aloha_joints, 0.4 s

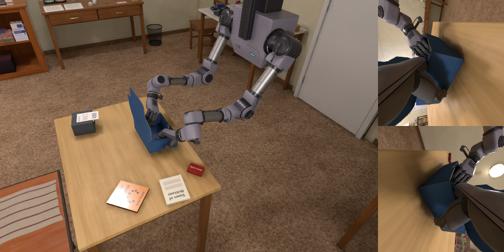R joints 24 -6 79 39 -71 -110, 631 -105 791, 64 9 -76, -9 100 5, 15, tips 15 32 124, 22 63 126, 5 62 125, -12 63 121, -32 63 109. L joints 25 -4 78 42 -70 -109, 636 119 791, 65 -9 -76, 7 100 -6, 9, tips 15 -37 123, 22 -61 124, 5 -61 124, -12 -61 121, -31 -61 110. Torso joints 422. Base. Camera 970 992 1702, -38 -67 -64, -88 47 2
[0.430, -0.062, 1.370, 0.727, -1.225, -1.909, 0.09, 0.015, -0.037, 0.123, 0.022, -0.061, 0.124, 0.005, -0.061, 0.124, -0.012, -0.061, 0.121, -0.031, -0.061, 0.110, 0.421, -0.096, 1.385, 0.687, -1.238, -1.911, 0.16, 0.015, 0.032, 0.124, 0.022, 0.063, 0.126, 0.005, 0.062, 0.125, -0.012, 0.063, 0.121, -0.032, 0.063, 0.109, 0.422, 0.000, 0.000, 0.000]

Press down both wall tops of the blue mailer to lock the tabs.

[0.324, -0.076, 1.457, 0.771, -1.037, -2.084, 0.06, 0.015, -0.040, 0.122, 0.022, -0.060, 0.124, 0.005, -0.060, 0.123, -0.012, -0.060, 0.121, -0.030, -0.060, 0.110, 0.297, -0.124, 1.487, 0.705, -1.018, -2.065, 0.17, 0.015, 0.031, 0.125, 0.022, 0.063, 0.126, 0.005, 0.063, 0.125, -0.012, 0.062, 0.121, -0.031, 0.063, 0.109, 0.422, 0.000, 0.000, 0.000]
